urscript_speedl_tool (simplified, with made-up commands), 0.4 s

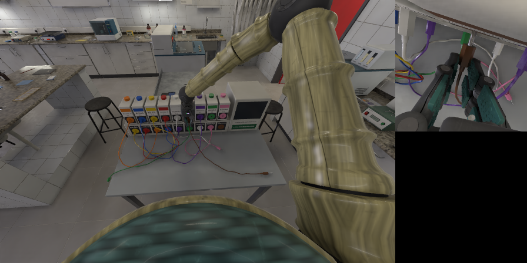R -58 604 632, -1 99 12, 100 0 6, 16. Camera 777, 0 74 68, 100 0 0

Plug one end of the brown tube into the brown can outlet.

speedl(in_tool([0.041, -0.001, 0.004, 0.01, 0.17, 0.01]), a=5)
rq_move(254)
